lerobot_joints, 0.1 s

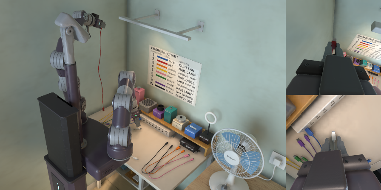R joints -39 38 21 90 -30 28 92, 437 51 53, 23 -12 -97, -45 -89 0, 26. L joints 28 -13 -16 93 12 52 -19, 378 319 675, 87 28 -42, 26 -96 -10, 15. Torso joints 664. Base. Camera -642 -956 1154, 64 57 -51, 69 -73 4
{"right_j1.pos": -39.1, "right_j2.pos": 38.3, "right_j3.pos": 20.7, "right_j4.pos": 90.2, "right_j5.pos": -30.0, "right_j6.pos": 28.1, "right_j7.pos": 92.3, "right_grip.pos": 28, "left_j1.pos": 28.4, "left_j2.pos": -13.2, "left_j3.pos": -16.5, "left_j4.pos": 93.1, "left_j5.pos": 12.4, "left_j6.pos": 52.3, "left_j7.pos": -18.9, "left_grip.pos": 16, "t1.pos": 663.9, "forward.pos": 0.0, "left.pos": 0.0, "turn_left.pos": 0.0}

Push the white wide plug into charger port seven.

{"right_j1.pos": -39.6, "right_j2.pos": 41.2, "right_j3.pos": 21.7, "right_j4.pos": 87.5, "right_j5.pos": -30.8, "right_j6.pos": 28.6, "right_j7.pos": 99.1, "right_grip.pos": 28, "left_j1.pos": 28.4, "left_j2.pos": -13.2, "left_j3.pos": -16.5, "left_j4.pos": 93.1, "left_j5.pos": 12.4, "left_j6.pos": 52.3, "left_j7.pos": -18.9, "left_grip.pos": 0, "t1.pos": 663.8, "forward.pos": 0.2, "left.pos": 0.0, "turn_left.pos": 0.0}
